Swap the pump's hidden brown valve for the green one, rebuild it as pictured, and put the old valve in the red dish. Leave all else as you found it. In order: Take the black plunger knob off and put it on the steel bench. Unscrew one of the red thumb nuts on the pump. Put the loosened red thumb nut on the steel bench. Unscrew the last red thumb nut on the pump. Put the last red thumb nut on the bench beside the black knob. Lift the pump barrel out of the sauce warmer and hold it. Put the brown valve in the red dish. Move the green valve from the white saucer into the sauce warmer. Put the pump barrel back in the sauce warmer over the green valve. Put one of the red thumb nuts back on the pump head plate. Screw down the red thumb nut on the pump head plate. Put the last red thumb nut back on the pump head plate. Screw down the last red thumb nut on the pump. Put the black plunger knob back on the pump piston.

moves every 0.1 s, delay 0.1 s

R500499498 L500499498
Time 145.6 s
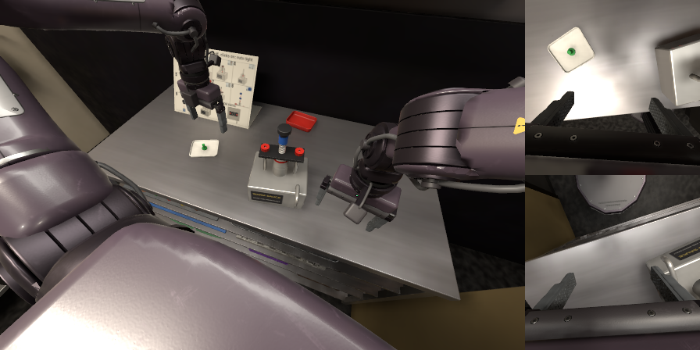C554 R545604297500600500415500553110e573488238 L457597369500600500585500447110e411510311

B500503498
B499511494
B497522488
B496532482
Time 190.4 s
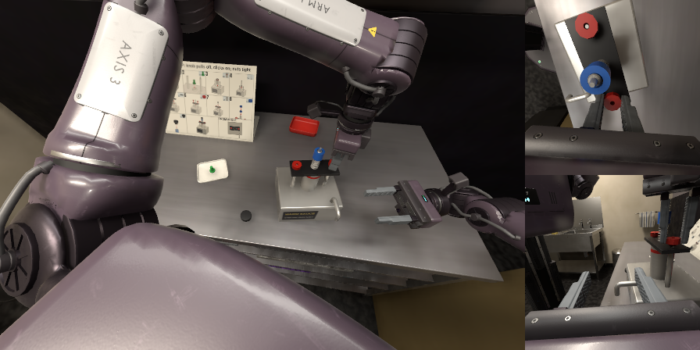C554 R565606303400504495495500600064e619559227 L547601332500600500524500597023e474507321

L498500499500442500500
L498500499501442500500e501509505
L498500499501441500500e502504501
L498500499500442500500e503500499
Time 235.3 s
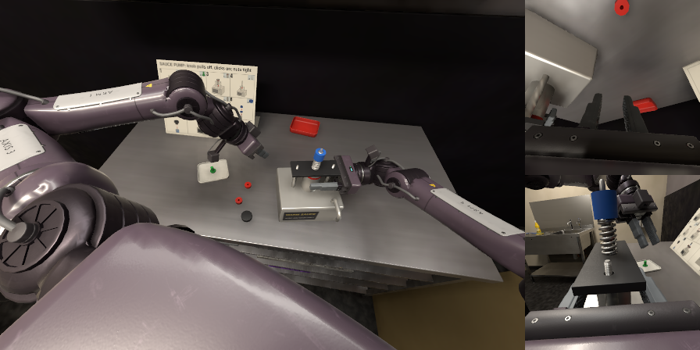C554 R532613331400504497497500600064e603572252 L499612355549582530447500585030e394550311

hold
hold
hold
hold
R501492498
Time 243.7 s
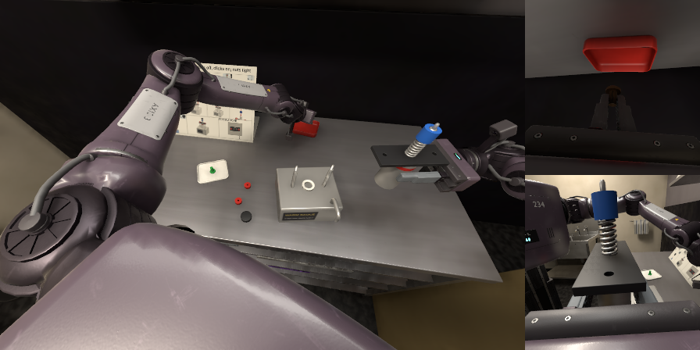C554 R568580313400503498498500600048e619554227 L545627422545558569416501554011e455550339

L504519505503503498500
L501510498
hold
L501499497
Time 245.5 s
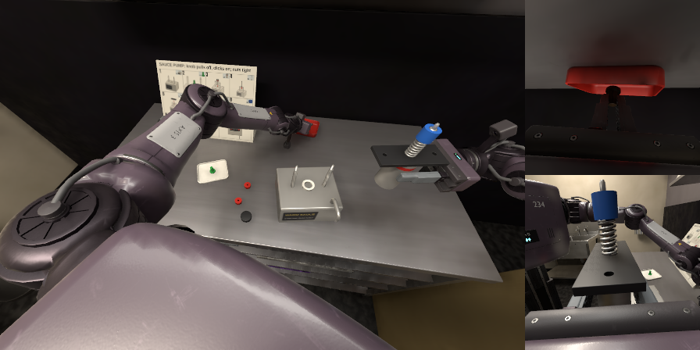C554 R568580313400503498498500600048e619554227 L548643427549553569419500558011e464564337

L499506498
hold
hold
hold
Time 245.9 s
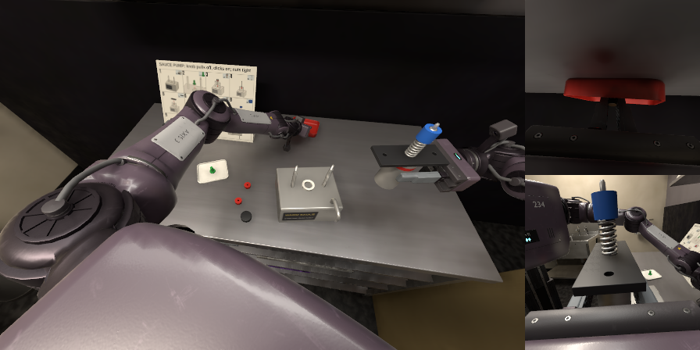C554 R568580313400503498498500600048e619554227 L548646427549553569419500558018e465566336

hold
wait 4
L498498499
hold
hold
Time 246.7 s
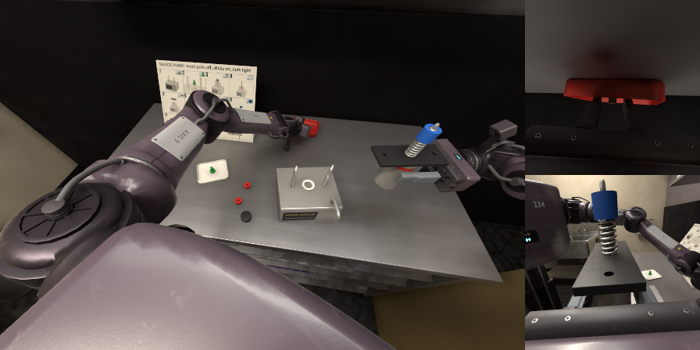C554 R568580313400503498498500600048e619554227 L547646427549553569419500558031e465566336

hold
L499488498
L498478497e491492503
L493475495499499501500
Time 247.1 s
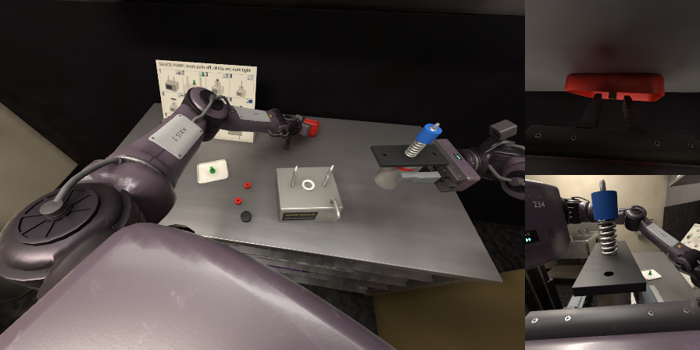C554 R568580313400503498498500600048e619553227 L547643427549553569419500558031e464565337

L485480491497498501500
L471486482496498501500
L456493473495497503500
L447496469495497503500
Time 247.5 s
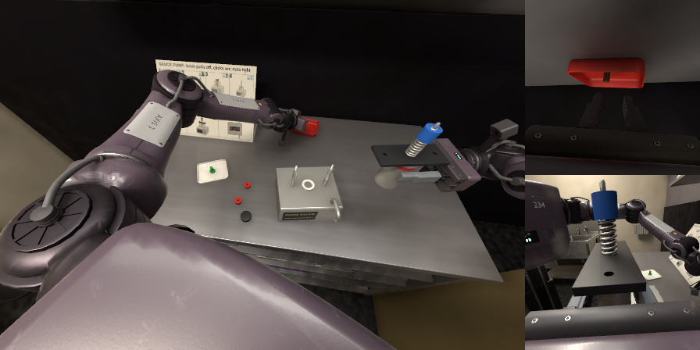C554 R568579313400503498498500600048e619553227 L538636421546557568417501556031e452557339

L444497466495497503500
L442498465494496503500e451488487
L444497465494496502500e451491481
L444497465495497503500e447502476
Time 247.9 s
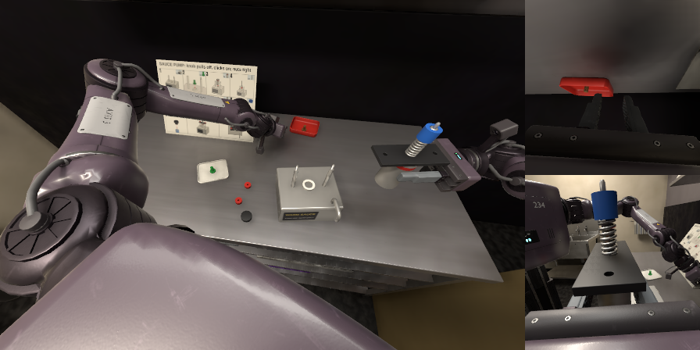C554 R568579313400503498498500600048e620554227 L514634406540565565414502551031e428550335

L443498465495497503500e449504471
L442499465495496503500
L443499465495496503500
L443499465495496503500
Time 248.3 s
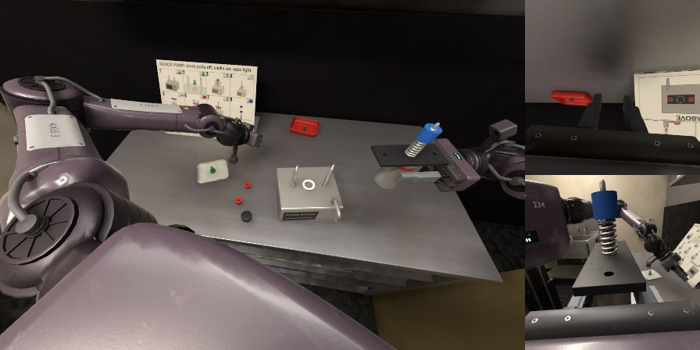C554 R569579314400503498498500600048e620554227 L489634391534571562411502546031e404551321

L443500465494496503500
L443500465494496503500
L444500465495496503500e472512443
L448501467495496503500
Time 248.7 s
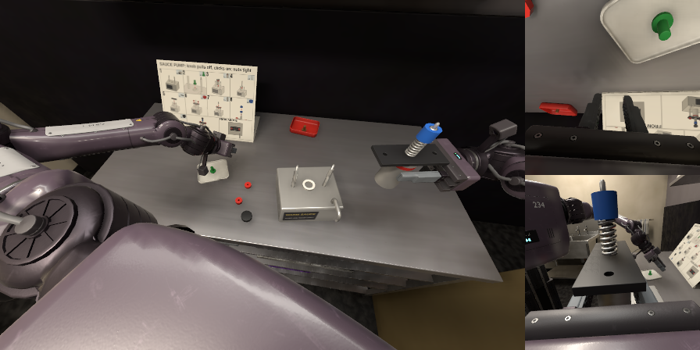C554 R569579314400503498498500600048e620554227 L464633376527577558409502540031e386554298

L456503472495496503500
L470508481496497503500
L485511491497498502500
L494508497
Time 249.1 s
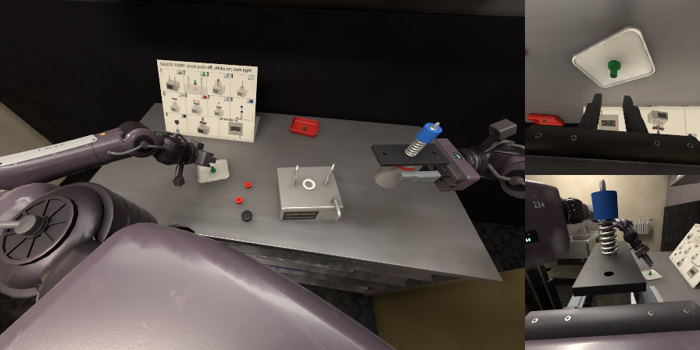C554 R569579314400503498498500600048e620554228 L448636366521581554407500536031e380557279

hold
hold
hold
L500499498
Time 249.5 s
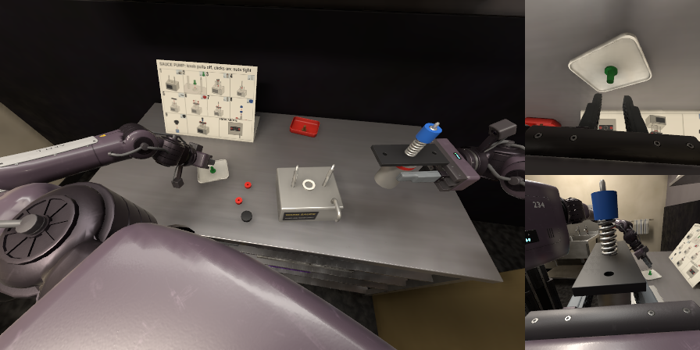C554 R569580314400503497497500600048e620554228 L447637366521582554406500535031e380557279

hold
L501503499
L503510499
L504515499
